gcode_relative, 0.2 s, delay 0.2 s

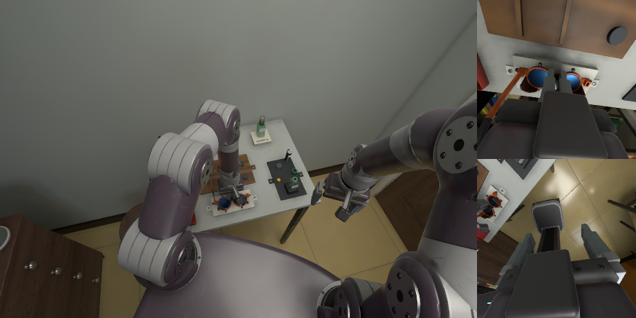R 330 -162 312, 0 0 -100, 0 -100 0, 94. L 390 167 39, 0 0 -100, 51 -86 0, 11. Base. Camera 10 20 933, 53 16 -84, 29 -96 0

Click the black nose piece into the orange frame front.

T2 G91 G1 X0.2 Y0.4 Z-1.0 A0.0 B0.0 C0.0 S0.1
